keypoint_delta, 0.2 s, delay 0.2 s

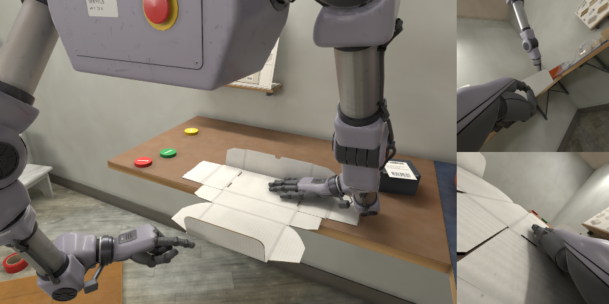R 223 576 822, -31 93 18, -82 -36 43, 29, tips 56 104 75, 30 143 98, 5 154 102, -20 144 99, -45 123 84. L -126 551 569, 67 71 21, -68 71 -22, 0, tips 34 -79 94, 27 -111 121, 5 -41 64, -11 -37 60, -27 -35 57. Base. Camera 1350, 1 42 91, 100 -2 0

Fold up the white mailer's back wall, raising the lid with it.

R497506500496496501520510488t499500501i499493507m500495506r500499499l500500500 L524546530499499504499499505t500501500i500500500m500500500r500499498l500499497
